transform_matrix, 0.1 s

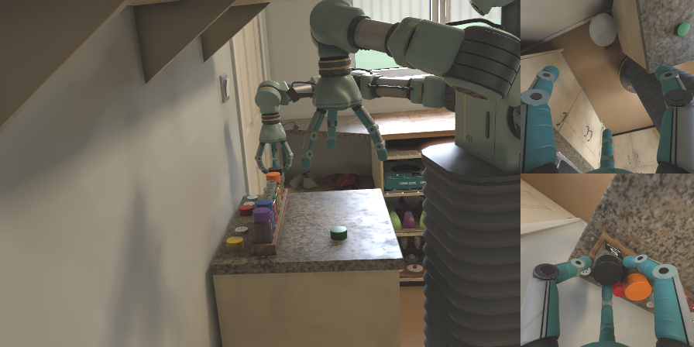R 574 -436 115, 0 0 -100, 9 100 0, 54, tips 0 -34 146, 30 17 146, -30 17 146. L 483 223 317, 0 0 -100, 0 -100 0, 142, tips 0 82 147, 71 -41 147, -71 -41 147. Base. Camera 661 1161 568, -2 -96 -28, -99 5 -10
right matrix: -0.996 0.088 0.000 0.574 0.088 0.996 0.001 -0.436 0.000 0.001 -1.000 0.115; gripper: 0.054; thumb: 0.000 -0.034 0.146; index: 0.030 0.017 0.146; middle: -0.030 0.017 0.146
left matrix: 1.000 0.001 -0.003 0.483 0.001 -1.000 0.000 0.223 -0.003 0.000 -1.000 0.317; gripper: 0.142; thumb: 0.000 0.082 0.147; index: 0.071 -0.041 0.147; middle: -0.071 -0.041 0.147
base: 0.000 0.000 0.000

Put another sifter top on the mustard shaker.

right matrix: -0.993 0.118 0.000 0.562 0.118 0.993 0.001 -0.441 0.000 0.001 -1.000 0.142; middle: -0.031 0.017 0.146
